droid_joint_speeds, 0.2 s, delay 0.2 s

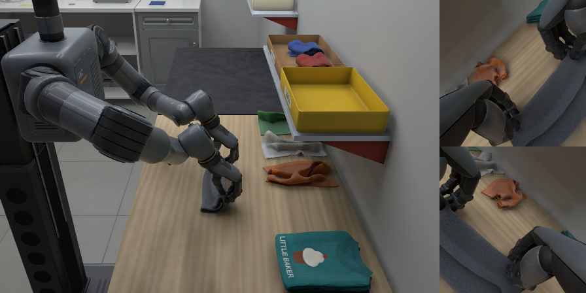R joints 78 62 -109 123 33 -53 97, 506 -106 44, -12 -2 -99, 99 11 -12, 0, tips 18 45 120, 25 61 125, 6 59 125, -13 54 121. L joints 22 34 -48 116 17 -82 49, 505 66 43, -12 2 -99, -97 20 12, 2, tips 17 -42 121, 25 -60 125, 6 -60 125, -13 -54 121. Torso joints 681. Base. Camera 476 -1061 782, 1 86 -51, 100 -1 0

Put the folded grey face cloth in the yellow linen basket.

[0.28, 0.18, -0.05, 0.21, 0.15, 0.00, -0.05, 1.00, 0.000, 0.000, 0.000, 0.000, 0.000, 0.000, 0.000, 0.000, 0.000, 0.000, 0.000, 0.000, 0.12, -0.02, 0.10, 0.15, 0.12, -0.27, 0.00, 1.00, 0.000, 0.000, 0.000, 0.000, 0.000, 0.000, 0.000, 0.000, 0.000, 0.001, 0.006, 0.000, 0.000, 0.000, 0.000, 0.00]
